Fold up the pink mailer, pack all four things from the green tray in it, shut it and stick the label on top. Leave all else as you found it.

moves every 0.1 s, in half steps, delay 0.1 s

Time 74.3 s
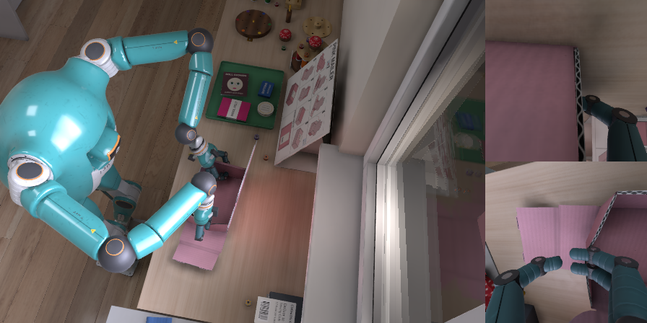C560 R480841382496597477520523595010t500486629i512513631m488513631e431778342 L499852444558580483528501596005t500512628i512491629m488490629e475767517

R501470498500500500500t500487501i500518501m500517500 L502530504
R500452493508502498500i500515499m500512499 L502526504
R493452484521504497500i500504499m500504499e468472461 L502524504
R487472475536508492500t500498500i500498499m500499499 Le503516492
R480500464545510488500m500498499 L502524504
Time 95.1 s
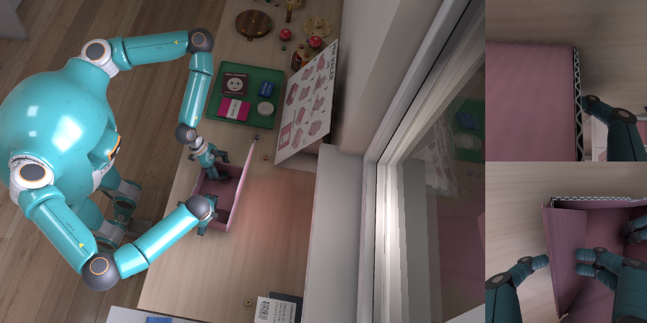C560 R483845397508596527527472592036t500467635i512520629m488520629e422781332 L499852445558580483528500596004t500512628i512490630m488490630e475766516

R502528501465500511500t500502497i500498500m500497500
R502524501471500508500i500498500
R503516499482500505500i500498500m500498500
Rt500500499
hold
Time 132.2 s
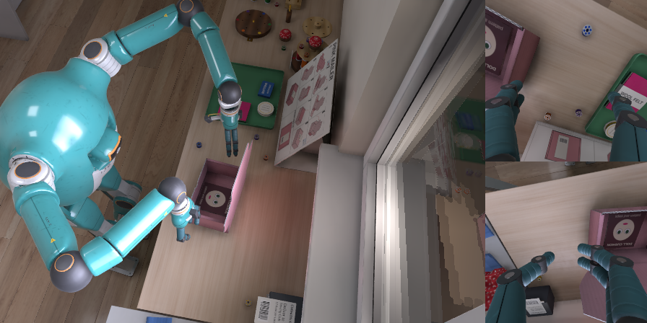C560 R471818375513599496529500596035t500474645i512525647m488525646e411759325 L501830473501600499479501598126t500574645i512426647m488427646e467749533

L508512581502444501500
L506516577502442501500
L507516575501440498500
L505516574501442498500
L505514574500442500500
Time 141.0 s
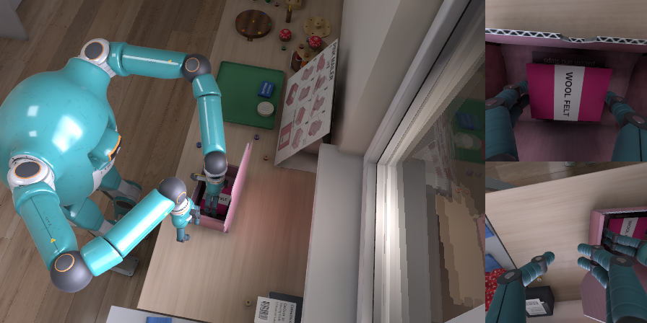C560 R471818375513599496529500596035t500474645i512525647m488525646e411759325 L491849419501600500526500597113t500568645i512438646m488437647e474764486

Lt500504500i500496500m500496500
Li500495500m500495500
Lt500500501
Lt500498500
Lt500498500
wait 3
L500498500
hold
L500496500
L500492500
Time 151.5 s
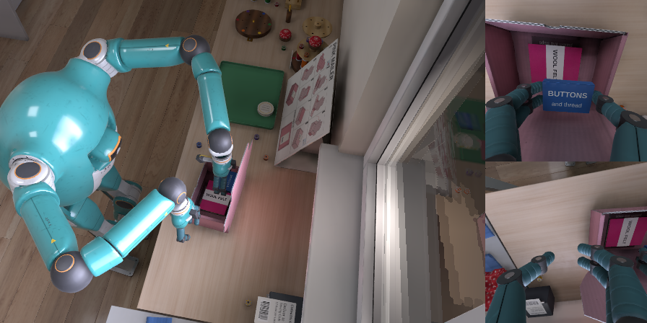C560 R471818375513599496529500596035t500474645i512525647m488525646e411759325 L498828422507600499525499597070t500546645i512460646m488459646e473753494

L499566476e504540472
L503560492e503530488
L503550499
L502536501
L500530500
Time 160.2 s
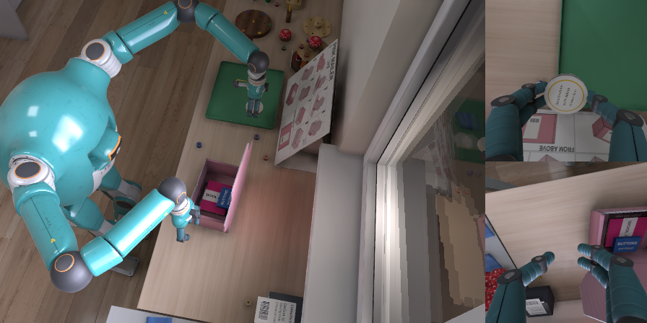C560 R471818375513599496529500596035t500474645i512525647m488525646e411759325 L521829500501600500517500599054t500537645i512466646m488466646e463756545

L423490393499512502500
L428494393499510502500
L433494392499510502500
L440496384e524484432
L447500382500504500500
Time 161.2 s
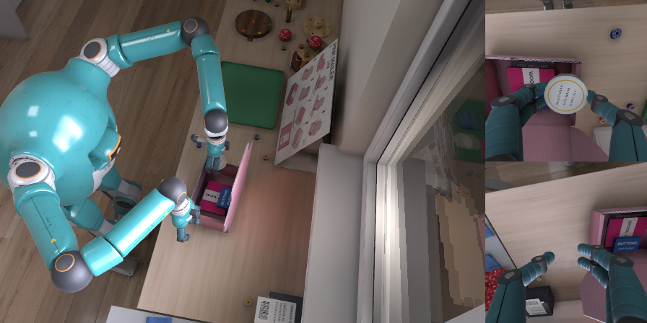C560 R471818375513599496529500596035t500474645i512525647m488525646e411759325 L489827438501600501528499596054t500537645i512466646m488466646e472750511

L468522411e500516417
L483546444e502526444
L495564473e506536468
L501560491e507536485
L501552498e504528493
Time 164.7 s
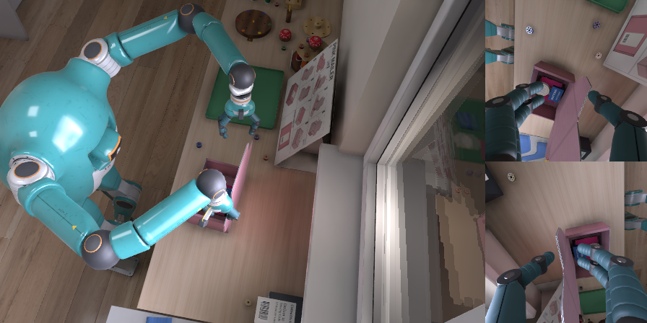C560 R495800380509599511410503544035t500474645i512525647m488525646e426759338 L510798452500599487600500496068t500543645i512458646m488458647e470749522

L538502484495542492500
L521502489496524495500
L508502495499508497500
hold
hold
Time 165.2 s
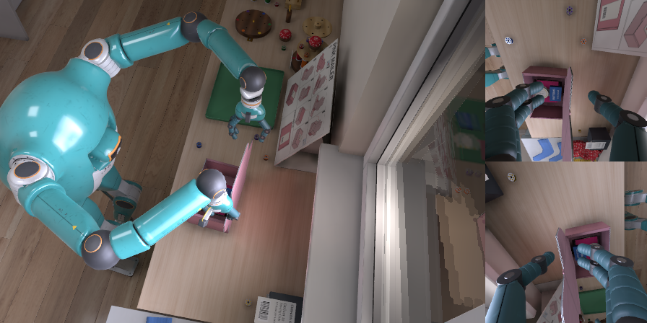C560 R495799380509599511410503544035t500474645i512525647m488525646e426759338 L516798449500599486597496476068t500543645i512458646m488458647e472751518

R504514498500488500500t500504500i500496500m500496500 L500512500500502500500t500496500i500504500m500504500
R509528496500476500500t500505500i500495500m500495500 L503526499500504500500t500495500i500505500m500505500
R509540496500478500500i500495500e504514500 L503540499501504498500t500495500i500505500m500505500
R508544498498486499500t500505500i500495500m500495500 L503546499501504498500t500495500i500505500m500505500
R504542498498492499500t500505500i500495500m500495500 L502544501t500495500i500505500m500505500e502514504
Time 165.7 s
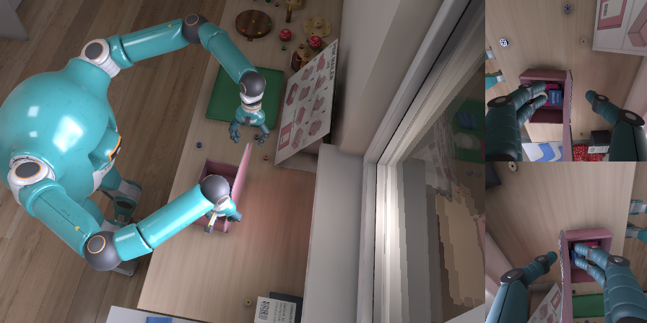C560 R496806379507599512405503532025t500478645i512521647m488521646e427761339 L516805449501599486596495474058t500538646i512462646m488463647e473753518

R503536499t500505500i500495500 L500536500t500495500i500505500m500505500
R500520500t500505500i500495500m500495500 L500518500t500495500i500505500m500505500
Rt500505500i500495500m500495500 L500510500t500495500i500505500m500505500
Rt500505500i500495500m500495500 Lt500495500i500505500m500505500
Rt500505500i500495500m500495500 Lt500495500i500505500m500505500
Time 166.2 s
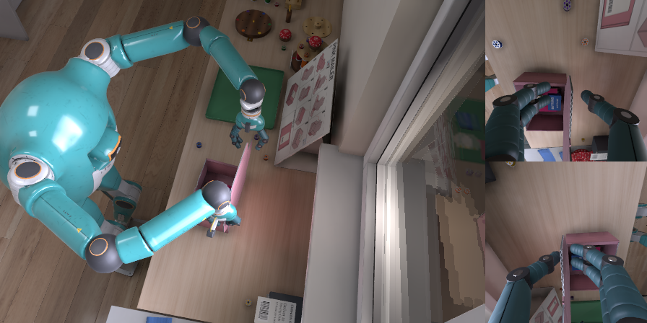C560 R497812379507599512405504530011t500485645i512514647m488514647e427764338 L517811449501599486596495473044t500531646i512469646m488470647e473756518

Rt500501500i500495500m500495500 Lt500495500i500505500m500506500
Rt500499500i500494500m500495500 Lt500495500i500505500m500506500
Ri500494500m500495500 Lt500495500i500504500m500506500
Rm500495500 Lt500495500i500504500m500506500
Rt500505499i500498499m500498499 Lt500495500i500504500m500506500
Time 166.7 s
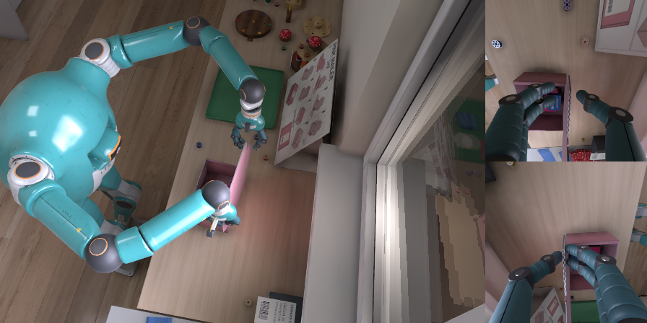C560 R497812379508599512405504530003t500486646i512506647m488507647e427764338 L516811449501599486596495473029t500523646i512476646m488478647e473756518

Rt500511496i500494497m500495497 Lt500495500i500504500m500506500
Rt500516493i500490494m500492495 Lt500495500i500504500m500506500
Rt500515493i500489494m500490495 Lt500495500i500504500m500506500
Lt500495500i500504500m500506500
Ri500489495 Lt500495500i500504500m500506500
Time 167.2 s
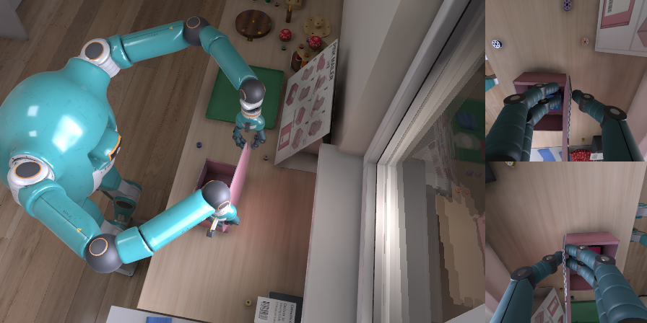C560 R497812379507599512405504530000t500490645i512505646m488505645e427764338 L516811449501599486596495473015t500516646i512482646m488486647e473756518

Rt500513494 Lt500495500i500504500m500506500
Lt500495500i500504500m500506500
Lt500501500i500504501m500506500
Lt500502500i500504501
Li500505500m500501499
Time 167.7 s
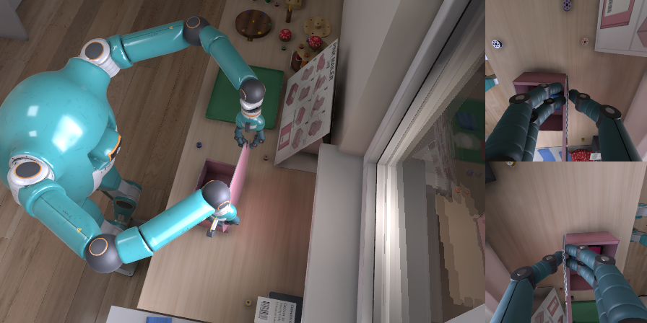C560 R497812379507599512405504530000t500490645i512505646m488505645e427764338 L517811449501599486596495473005t500512646i512487647m488494648e473756518

R500500500500502500500 L498500499500498500500i500506499
R496500502502514501500 L494500501499484502500i500506499
R490500505502528501500 L490500501499470502500t500499500i500503500m500501500
R486498508502540501500 L485500502499460502500t500493497i500503498m500505498
R486500508502546501500 L481500500499454502500t500487495i500506497m500509496
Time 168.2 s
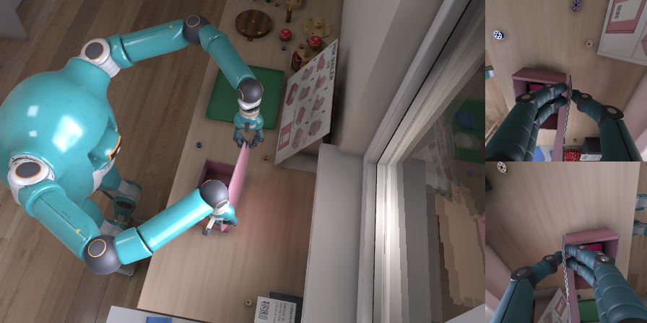C560 R495812380509599511410503543000t500490645i512504646m488506646e426764337 L515811449502599486599496488003t500514646i512494647m488494647e473755520

R486500510502548501500 L482500498499452502500t500484492i500509495m500512494e493482512
R487500513502548501500 L483500497499452502500t500486493m500513494
R489498514502548501500i500492496m500488495 L483498494499452502500m500514494
R490498515501548503500 L482498491499452502500i500505498
R489500517501548503500e501486506 L482498491500452500500t500486494
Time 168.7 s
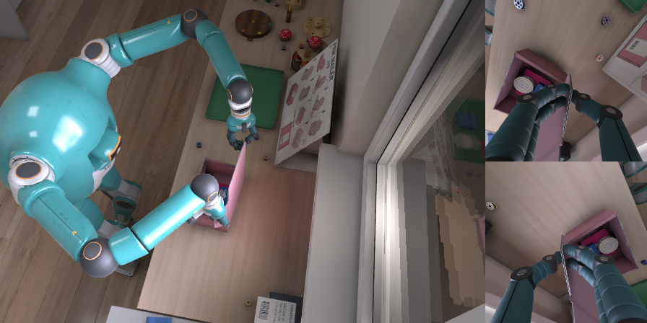C560 R492812382513599508437502578000t500490645i512503646m488506646e424763335 L510811449507599486595498533000t500511645i512497644m488495646e471752523

R490500520501548503500 L483498489500452500500m500513494
R490500520500548500500 L482500487500452500500
R492502521500548500500 L482502487500452500500
R492502521500548500500 L482500487500452500500e497482486
R493504522501548498500 L482502487498452499500
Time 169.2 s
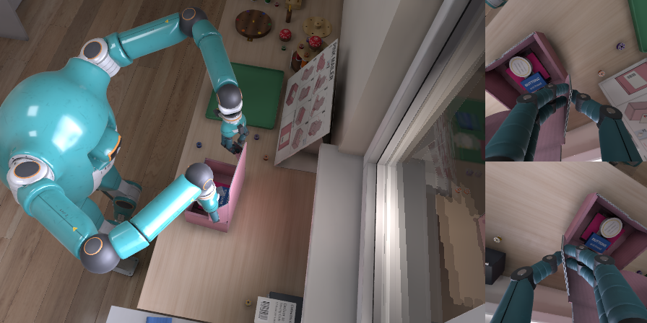C560 R489812387515599502478501597000t500490645i512504646m488506646e425761337 L506811446512599490571498570000t500511645i512497645m488495646e471749521

R493504522500548496500 L482504487498452496500
R493506522500548496500 L481504486496452495500
R492508521500548493500e507488511 L481506486493452493500
R489510521500544488500 L480510487492454490500
R480520520498536477500 L473518495489464479500
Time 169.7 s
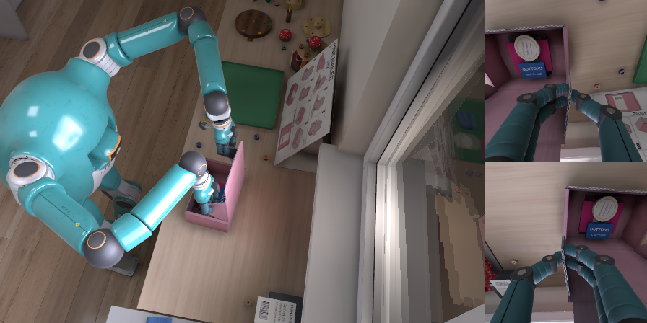C560 R487813393520598495522501598000t500490645i512504646m488506646e427759339 L501812443521598493534500594000t500511645i512497645m488496646e470745518

R470530517495526466500 L465526499487474468500e491484514
R464540513492514460500 L462538507484488462500e492488516
R464550508490504456500 L462546512484498457500e501504513
R468556506486498455500 L465554514487502456500
R472558504486496455500 L472556511487502456500
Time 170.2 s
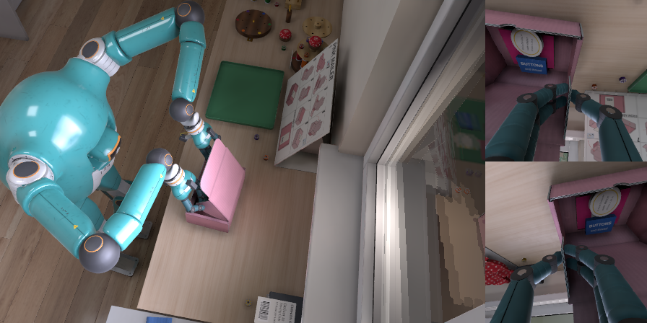C560 R479822397551584484535496593000t500490645i512504646m488506646e425760337 L492821444553584486520504598000t500511645i512497645m488496646e468743520

R476552504488498459500 L479548508488502459500
R482544503490498468500 L482542505491502466500i500507497
R490528501495500482500 L491524504494500480500
R496510500499500494500
hold
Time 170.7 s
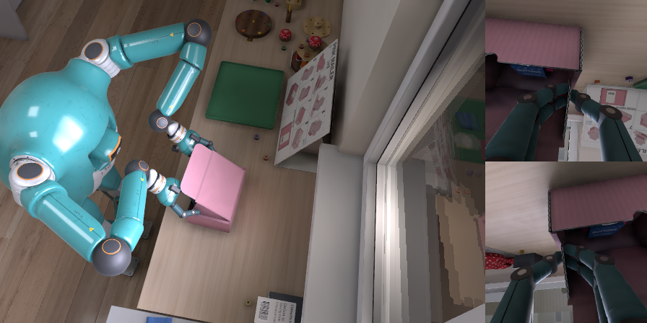C560 R475831398573565480532494595000t500490645i512504646m488506646e429772339 L488830445574564478524506597000t500511645i512497645m488496646e474755515

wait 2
L500502500
Rt500507497i500496498m500494498 Lt500493497i500503498m500506497
Rt500501500i500499500m500499500 Lt500499500i500501500m500501500
Rt500499500i500502500m500501500 Lt500501500i500498500m500499500
Rt500498500i500503500m500503500 Lt500503500i500497500m500497500
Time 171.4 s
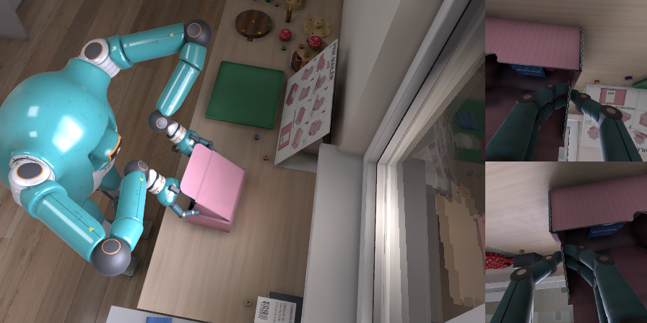C560 R474831398573565480531494595000t500488646i512504646m488506646e429772339 L488830445574564479524505597000t500512646i512496645m488495647e474755515

Rt500497500i500504500m500504500 Lt500504500i500496500m500496500
Rt500492499i500511500m500510500 Lt500508500i500490501m500488500
Rt500485499i500516500m500514500 Lt500515500i500481501m500481500
Rt500490500 Lt500521500i500479501m500480500
Rt500495501i500509501 Lt500526499i500476501m500476500
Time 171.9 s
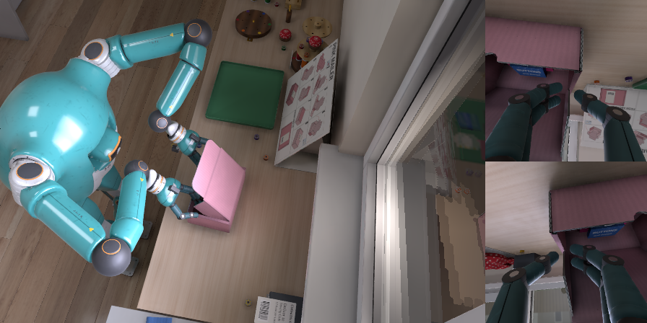C560 R475831398573565480531494595023t500477645i512517646m488517646e429772339 L488830445574564479523505597025t500524646i512483646m488481647e474755515

Lt500527499i500471500m500471500
Rt500501500 Lt500524500i500469500m500470500
Lt500515500
hold
hold
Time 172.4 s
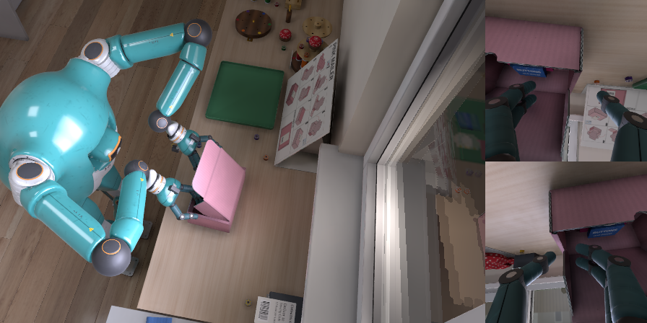C560 R475831398573565480532494595029t500476646i512522647m488522646e429772339 L488830445574564479523505597096t500558646i512444647m488444647e474755515

hold
hold
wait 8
R494496501498498506500 L493496503504502505500
R483488504498496518500 L483486508510506514500
R470478507501494529500 L472476511516508524500
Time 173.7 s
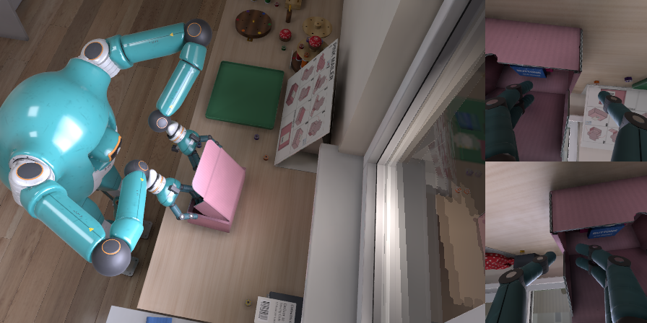C560 R474831398572566480531495595029t500476645i512522647m488522646e428771339 L487830445573566479524505597099t500559646i512442647m488442647e473755515

R460472508504494538500 L463472514517506537500
R460466501508494540500 L466468521515504540500e471442538
R467462489511496535500 L480466528510502537500
R474458462513498525500 L503466547502504534500
R476456428514496516500 L529474577492508535500
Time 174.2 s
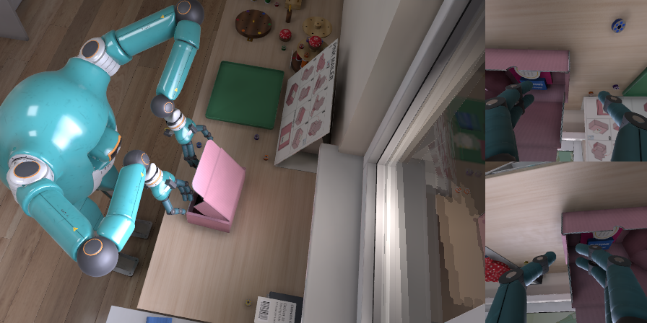C560 R464823398549586486527500596029t500476645i512522647m488522646e422760334 L479823450549586485528500596099t500559646i512442647m488442647e467741524

R481440417512494507500 L552476582486514534500
R487424435510496504500 L568484564487520532500
R498408458506498502500 L587492534491526530500
R507402485503498499500 L600502502493532526500
R513404506e497460512 L605508483494534525500
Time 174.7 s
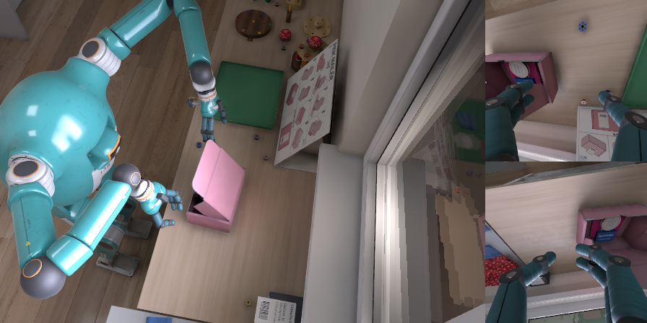C560 R460805382543590497524492597029t500476645i512522647m488522646e397752320 L493817466518594472539519590100t500559646i512442647m488442647e456746550

R515420526 L595508480495530523500
R516432538499500497500 L588506480494528520500e552534422
R520448555 L577506468493524519500
R526470575498502499500 L560508450490516520500
R530484592497502501500e582470573 L543510432488508523500
